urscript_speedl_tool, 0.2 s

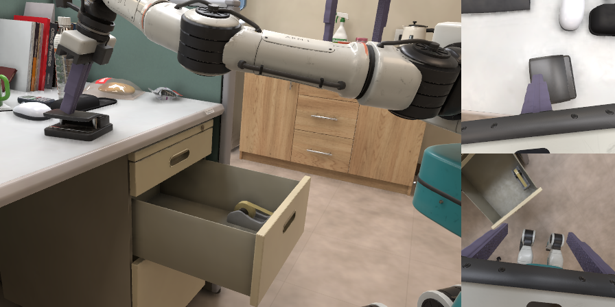R 296 39 1008, 0 100 0, 94 0 34, 128. L -333 208 845, -38 92 9, 22 -1 98, 0. Camera 619, 2 33 94, 100 -6 0

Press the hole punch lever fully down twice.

speedl(in_tool([0.000, 0.000, 0.000, 0.00, 0.00, 0.00]), a=5) # right
rq_move(0) # right
speedl(in_tool([0.019, 0.003, -0.044, 0.00, 0.00, 0.00]), a=5) # left
rq_move(255) # left
